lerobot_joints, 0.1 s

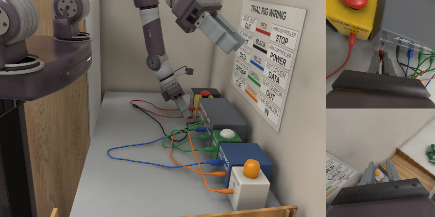R joints -4 -6 36 104 80 -25 119, 536 -252 388, 73 -37 -57, -45 -89 1, 34. L joints 7 18 81 69 150 23 40, 472 193 45, 54 -13 -83, 18 -95 27, 13. Torso joints 794. Base. Camera 451 -835 483, -6 92 -38, 99 9 6
{"right_j1.pos": -3.6, "right_j2.pos": -6.4, "right_j3.pos": 35.9, "right_j4.pos": 103.8, "right_j5.pos": 79.9, "right_j6.pos": -25.0, "right_j7.pos": 119.1, "right_grip.pos": 36, "left_j1.pos": 6.7, "left_j2.pos": 18.3, "left_j3.pos": 80.9, "left_j4.pos": 68.6, "left_j5.pos": 149.8, "left_j6.pos": 23.0, "left_j7.pos": 39.6, "left_grip.pos": 14, "t1.pos": 793.7, "forward.pos": 0.0, "left.pos": 0.0, "turn_left.pos": 0.0}

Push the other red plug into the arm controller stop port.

{"right_j1.pos": -3.6, "right_j2.pos": -6.5, "right_j3.pos": 35.9, "right_j4.pos": 103.9, "right_j5.pos": 79.9, "right_j6.pos": -25.0, "right_j7.pos": 119.2, "right_grip.pos": 36, "left_j1.pos": 6.7, "left_j2.pos": 18.5, "left_j3.pos": 80.6, "left_j4.pos": 68.5, "left_j5.pos": 149.6, "left_j6.pos": 22.8, "left_j7.pos": 39.9, "left_grip.pos": 0, "t1.pos": 793.7, "forward.pos": 0.0, "left.pos": 0.0, "turn_left.pos": 0.0}
